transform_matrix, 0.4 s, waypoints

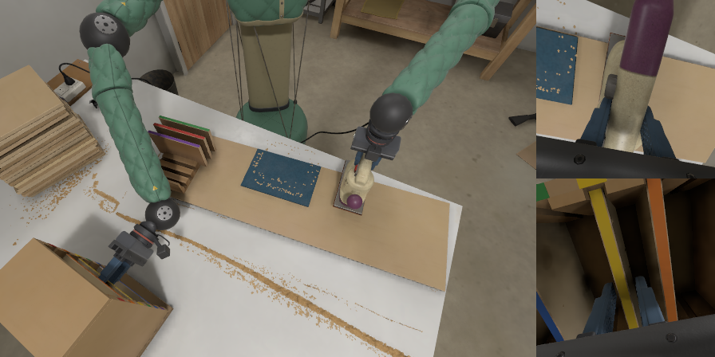R 1172 -477 993, 81 -58 0, 0 -1 100, 25. L 896 219 990, 0 0 -100, 42 91 0, 34. Base. Camera 1306 -76 1669, -49 1 -87, 8 100 -3
right matrix: 0.584 -0.003 0.812 1.172 0.812 -0.006 -0.584 -0.477 0.006 1.000 -0.001 0.993; gripper: 0.025
left matrix: -0.906 0.422 -0.003 0.896 0.422 0.906 0.001 0.219 0.003 -0.001 -1.000 0.990; gripper: 0.034
base: 0.000 0.000 0.000

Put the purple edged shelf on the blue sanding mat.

right matrix: 0.616 -0.033 0.787 1.103 0.757 -0.250 -0.604 -0.435 0.217 0.968 -0.129 1.014; gripper: 0.028
left matrix: -0.905 0.425 -0.003 0.896 0.425 0.905 0.003 0.220 0.004 0.002 -1.000 0.995; gripper: 0.024
